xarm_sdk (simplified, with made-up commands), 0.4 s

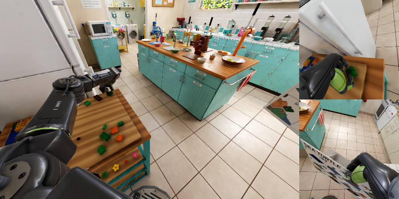R 478 -502 1288, 7 41 -91, 54 -78 -32, 0, tips 15 40 124, 20 54 126, 5 53 125, -13 51 121, -27 51 109. L 551 585 868, 1 0 -100, 15 -99 1, 8, tips 17 -30 107, 18 -62 108, 6 -45 64, -10 -43 57, -22 -41 52. Base. Head 24 41. Camera 100 32 1361, 69 30 -66, 40 -92 0
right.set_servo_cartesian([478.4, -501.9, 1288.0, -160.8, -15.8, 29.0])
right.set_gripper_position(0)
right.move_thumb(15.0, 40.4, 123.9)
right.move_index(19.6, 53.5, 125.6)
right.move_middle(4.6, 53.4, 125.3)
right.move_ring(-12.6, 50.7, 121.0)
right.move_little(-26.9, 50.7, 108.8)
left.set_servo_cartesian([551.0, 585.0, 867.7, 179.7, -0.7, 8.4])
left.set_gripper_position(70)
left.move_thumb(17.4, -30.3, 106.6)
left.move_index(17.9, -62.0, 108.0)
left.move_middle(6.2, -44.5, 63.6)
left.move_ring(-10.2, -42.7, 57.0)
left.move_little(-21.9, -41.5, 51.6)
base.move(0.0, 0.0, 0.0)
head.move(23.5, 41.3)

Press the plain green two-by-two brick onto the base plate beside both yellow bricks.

right.set_servo_cartesian([478.3, -500.8, 1289.3, -160.8, -15.8, 28.9])
right.set_gripper_position(4)
right.move_thumb(16.7, 60.2, 115.2)
right.move_index(19.6, 38.9, 119.5)
right.move_middle(4.7, 52.1, 124.4)
right.move_ring(-12.5, 47.9, 119.3)
right.move_little(-26.8, 50.6, 108.7)
left.set_servo_cartesian([537.3, 572.8, 907.4, 179.7, -0.6, 14.6])
left.set_gripper_position(44)
left.move_thumb(17.7, -32.0, 105.1)
left.move_index(18.9, -59.0, 107.1)
left.move_middle(6.1, -44.2, 64.8)
left.move_ring(-10.5, -42.3, 58.1)
left.move_little(-21.0, -41.2, 52.7)
